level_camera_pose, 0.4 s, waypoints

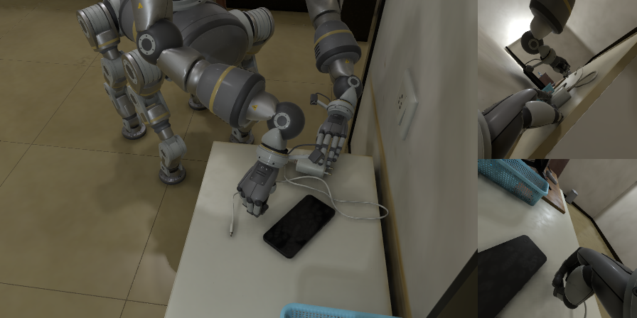R 43 683 543, 0 100 0, -58 0 -81, 0, tips 10 40 91, 19 30 83, 6 38 53, -8 36 47, -18 35 43. L 197 710 735, -21 84 -50, 32 54 78, 35, tips 20 -59 83, 17 -105 96, 2 -108 98, -14 -93 101, -24 -87 86. Camera 704, 0 70 72, 100 0 0
R511671386500600500442500419000t500500500i500500500m500500500r500500500l500500500 L549678434479584450532554578035t500500500i500500500m500500500r500500500l500500500

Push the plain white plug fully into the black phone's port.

R511672386500600500442500419000t504497500i497513508m500499507r500498507l501498506 L548684436480588456534548581020t500510508i501516508m501518507r503503501l501499500
